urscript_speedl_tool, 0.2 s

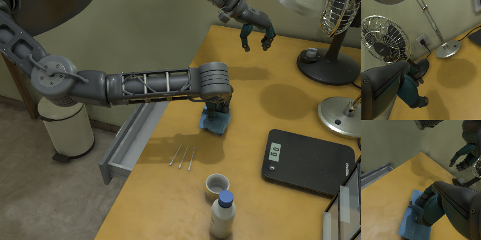R 97 646 672, 0 100 0, 35 0 93, 30, tips 15 27 124, 21 71 125, 4 73 125, -12 68 122. L 234 538 853, 14 99 7, -99 14 -2, 37, tips 15 -20 124, 21 -73 126, 4 -73 126, -12 -73 122. Base. Camera 1561, 0 71 70, 100 0 0

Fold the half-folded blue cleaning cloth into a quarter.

speedl(in_tool([-0.001, 0.001, -0.024, 0.00, 0.00, 0.00]), a=5) # right
rq_move(172) # right
set_thumb([0.002, -0.007, -0.001]) # right
set_index([0.000, 0.006, 0.000]) # right
set_middle([0.000, 0.000, 0.000]) # right
set_ring([0.000, 0.000, 0.000]) # right
speedl(in_tool([0.000, 0.000, 0.000, 0.00, 0.00, 0.00]), a=5) # left
rq_move(155) # left
set_thumb([0.000, 0.000, 0.000]) # left
set_index([0.000, 0.000, 0.000]) # left
set_middle([0.000, 0.000, 0.000]) # left
set_ring([0.000, 0.000, 0.000]) # left
set_base([0.000, 0.000, 0.00])
